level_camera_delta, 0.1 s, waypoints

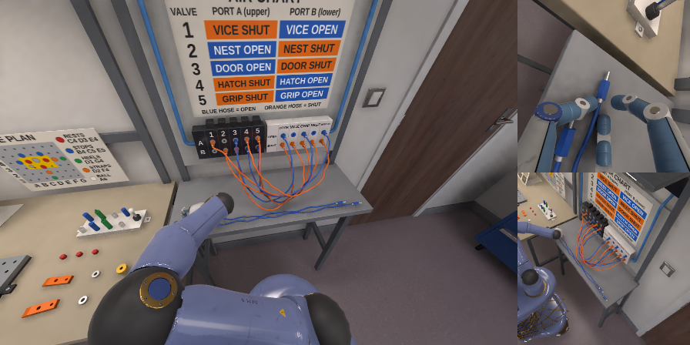R -275 598 395, -65 72 25, -2 -35 94, 20, tips 0 -17 146, 16 10 147, -15 9 147. Base. Head -10 41. Camera 617, 0 66 75, 100 0 0

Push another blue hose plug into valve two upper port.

R500503501500500500493t500504502i496497500m503498500 B500500500 E499500
